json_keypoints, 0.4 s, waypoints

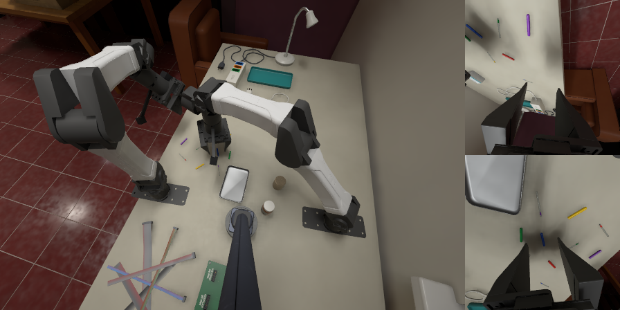R 233 126 811, 8 4 -100, -37 93 0, 55. L 353 315 867, 34 -37 -87, 50 85 -16, 55. Camera -95 11 1388, 48 8 -87, 17 -99 0
{"right": {"points": [223.3, 122.0, 930.8, 246.6, 91.6, 811.1, 219.2, 161.1, 811.4]}, "left": {"points": [312.2, 358.7, 971.2, 371.9, 346.6, 861.2, 334.2, 282.9, 873.3]}}

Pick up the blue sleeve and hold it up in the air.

{"right": {"points": [223.7, 124.4, 925.6, 248.3, 92.2, 806.6, 220.0, 161.3, 805.5]}, "left": {"points": [314.3, 357.9, 971.6, 373.7, 346.0, 861.5, 335.0, 282.8, 873.0]}}
